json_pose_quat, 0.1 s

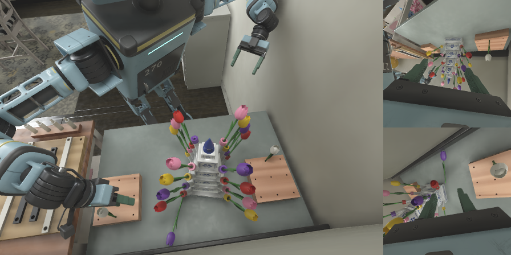R 429 -459 262, 32 32 -89, -67 -59 -45, 50. L 372 228 307, 14 -81 -57, 99 17 1, 90. Base. Camera 666 -377 853, -39 36 -85, 72 69 -3
{"right": {"position": [0.429, -0.459, 0.262], "rotation": [0.216, -0.887, 0.399, -0.083], "gripper": 0.050}, "left": {"position": [0.372, 0.228, 0.307], "rotation": [0.356, 0.575, 0.676, -0.294], "gripper": 0.090}, "base": [0.000, 0.000, 0.000]}

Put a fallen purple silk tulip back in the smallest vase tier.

{"right": {"position": [0.437, -0.463, 0.237], "rotation": [0.218, -0.865, 0.446, -0.073]}}
